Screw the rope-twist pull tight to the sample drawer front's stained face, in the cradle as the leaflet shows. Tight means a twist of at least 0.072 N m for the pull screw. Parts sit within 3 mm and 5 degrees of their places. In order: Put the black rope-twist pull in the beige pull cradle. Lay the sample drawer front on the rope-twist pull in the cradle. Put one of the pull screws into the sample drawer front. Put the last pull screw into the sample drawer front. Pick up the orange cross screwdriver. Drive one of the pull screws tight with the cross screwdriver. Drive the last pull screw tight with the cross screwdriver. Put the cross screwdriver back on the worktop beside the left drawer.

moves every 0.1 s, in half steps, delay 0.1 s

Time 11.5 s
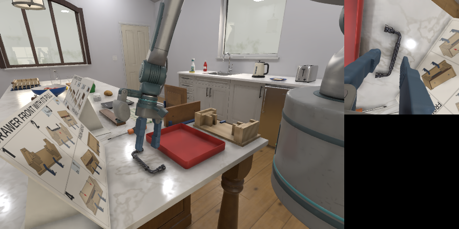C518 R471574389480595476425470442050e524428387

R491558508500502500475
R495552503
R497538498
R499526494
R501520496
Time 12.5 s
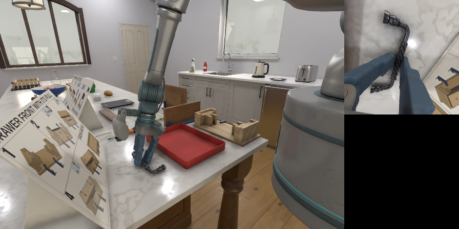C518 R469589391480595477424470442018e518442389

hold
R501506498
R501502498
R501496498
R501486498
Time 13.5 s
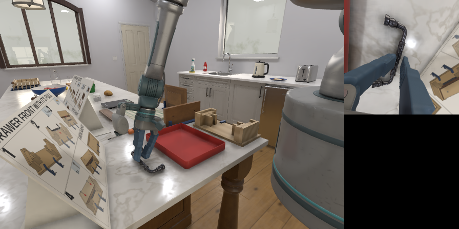C518 R468583390480595476425469442015e520436389

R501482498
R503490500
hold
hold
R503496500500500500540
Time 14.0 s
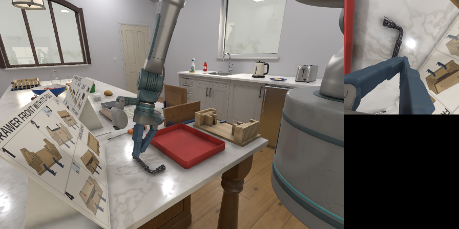C518 R468579390480595476425469442000e522434388

hold
hold
hold
hold
hold
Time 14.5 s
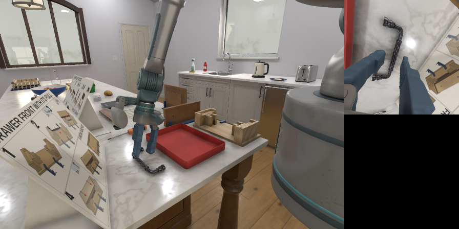C518 R468579390480595476425470442040e522433388

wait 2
R506516502500502500485
R506534505500504500480
R506542502
R501538498499502502478
R501530496
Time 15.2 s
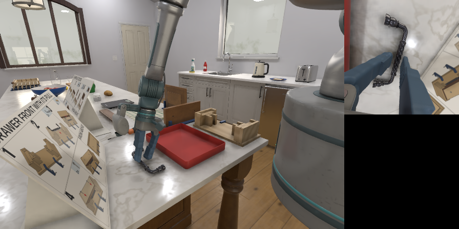C518 R469586391480595476424470443018e520438389

R501524496502500501500
R502512497502500501492
hold
hold
hold
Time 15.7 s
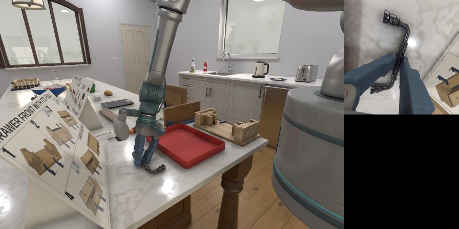C518 R468589391479595477423469443015e518442389

R502508497498500499494
hold
hold
R501502496
R501494496
R501482496500498500500
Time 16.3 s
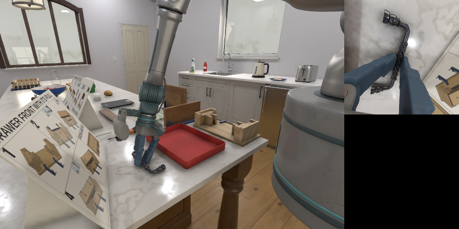C518 R468589391479595476423469444014e519442390

R504468498
R506458499
R504456501
R504462501
R503472500
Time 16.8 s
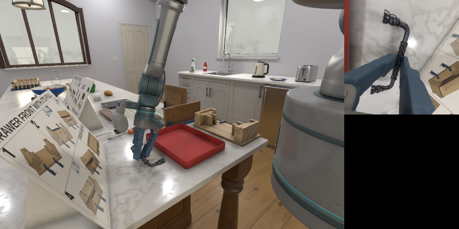C518 R468582390479595477424469443014e521436388

R503484500
hold
hold
hold
R513484510497510498500
R525468524491522495500
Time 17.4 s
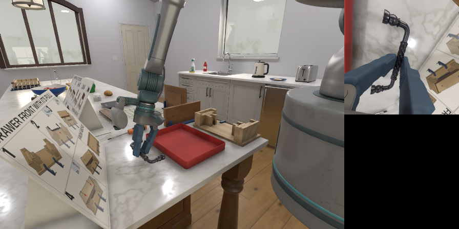C518 R468579390479595476424469443014e522434388

R543450543483536493500
R556440556478548490500
R565436564473558487500
R571438566470564485500
R573444567468564482500
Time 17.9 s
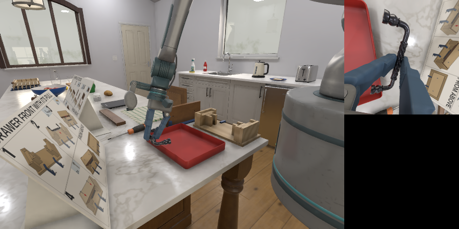C518 R479568402476592469407469478014e532425397

R573448566467564482500
R575456562465564482500
R575462560464564481500
R574468558463562479500
R575474557462560480500
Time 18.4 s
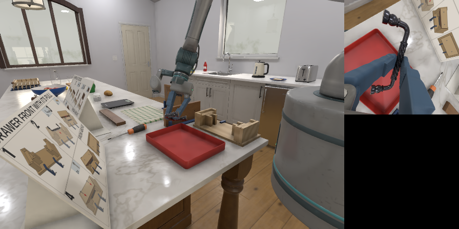C518 R497556419469585458410487541014e550418411

R574478554460560481500
R575482553458560482500
R576484550458558481500
R576486548456556480500
R575488548454554481500
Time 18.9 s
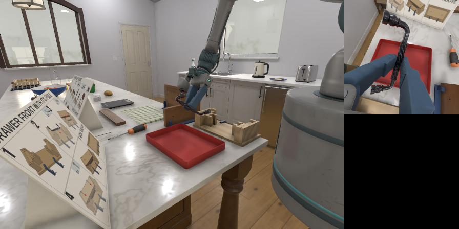C518 R517551433457574448445524580014e567421425

R576492547453554482500
R576500543451552482500
R577504541448550482500
R579512540446548484500
R581520541445548484500
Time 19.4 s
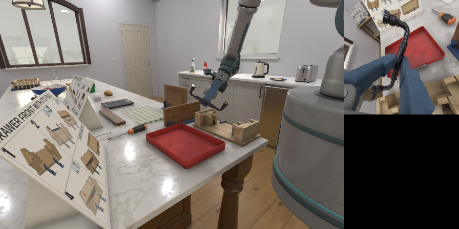C518 R536550446441558444492565575014e585430437

R582532540443546485500
R580542540442542486504
R570558534451534488500
R554568524464524492500
R528562510480514497500
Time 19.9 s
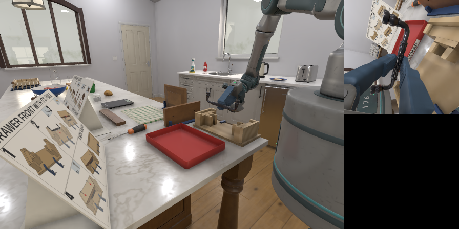C518 R557560458426538445525592531014e606452448

R510546500
R500524497
R499508497501500498500
R500498497
hold
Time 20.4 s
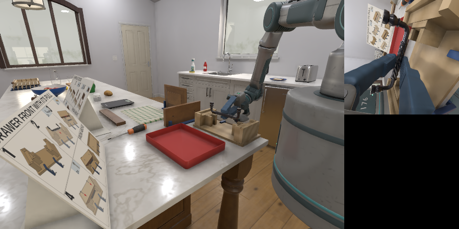C518 R561571459423534446528594520014e610464450

hold
hold
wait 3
R496498495
hold
hold
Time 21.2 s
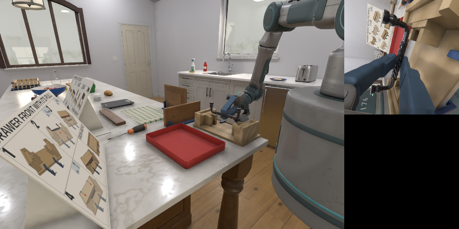C518 R561571459423535446528594520014e610464450

hold
R500508490
R500520486502502501500
R499528484
R500526490
R500524493
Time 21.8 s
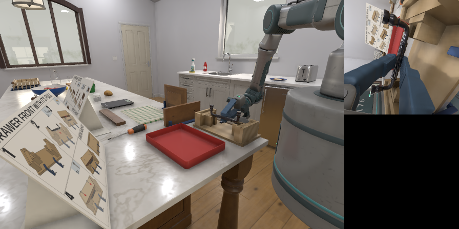C518 R561575457422534447528594520014e610467451

R499522494501500498500
R498520496
R498520496
R498518496
R498514496
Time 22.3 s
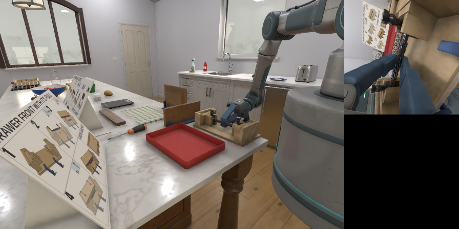C518 R561581457422535447528594521014e610473451

R499508494
hold
hold
R499496497500500500500
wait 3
R499498497500500500510
R499498497500500500507
hold
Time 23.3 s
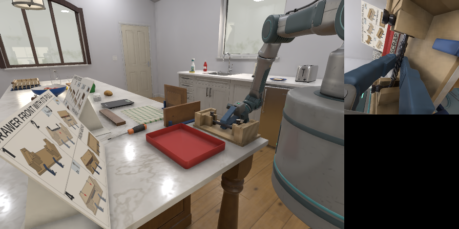C518 R561583457422535447528594521014e610475451

hold
R499498497503500495500
R499498494511500488500
R499500494517500478500
R501498496523500470500
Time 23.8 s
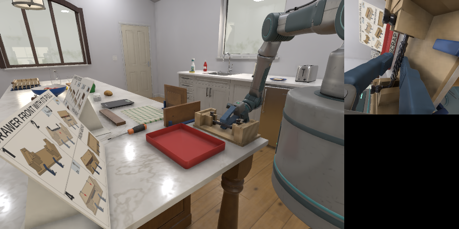C518 R561583457424539449531592524021e610472451

R501498498526500465500
R501498498526500465500
R501498498526498465500
R501496498526498465500
R502496501524498468500
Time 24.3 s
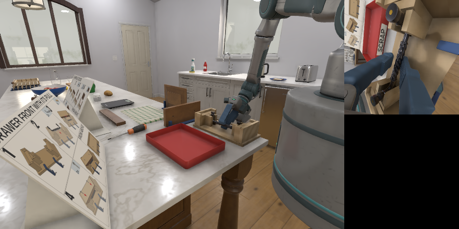C518 R562584457440570461556571542021e602450448

R505496503518500478500
R508498506508500489500
R511498505
R509496504
R508496503
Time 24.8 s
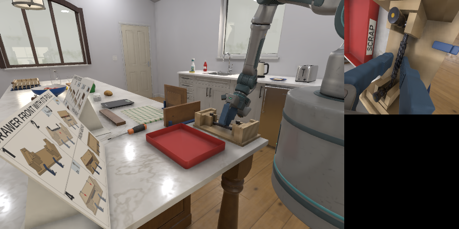C518 R564584459454584471567554551021e597441444

R506488502
R503470500
R500448500501500498517
R501428498
R500424497500500500528
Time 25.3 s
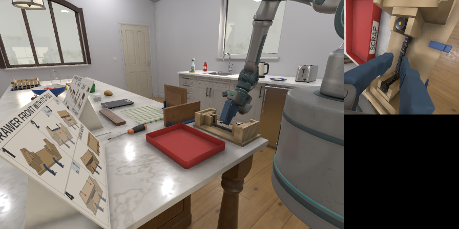C518 R565579460454584471567554551022e598437442

R500434497
R500456497
R500478497
hold
hold
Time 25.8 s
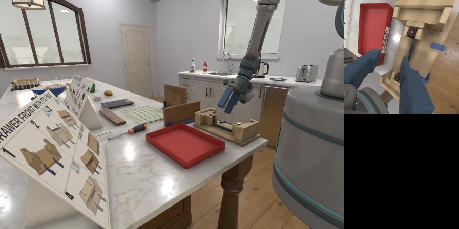C518 R565565460454584472567554551050e599426437

hold
hold
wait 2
R492484504506488499500
R481470513512474496500
R465456524519458494500
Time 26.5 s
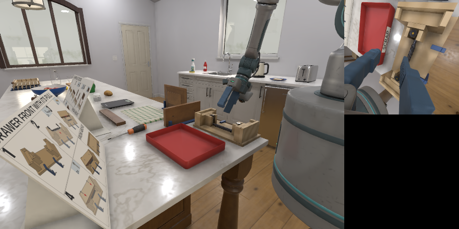C518 R564564461456585471564553555050e598425437

R453450531523446491500
R445450541527436490500
R438458545528432487500
R433468548527432486500
R429474551528432483500
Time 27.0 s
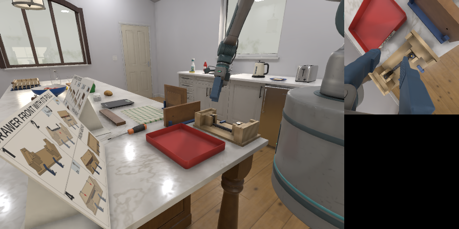C518 R551553471479594474529532590050e584419430

R424480554528432481500
R420484555527434479500
R414492557527436477500
R410502558528436476500
R409514555527442477500
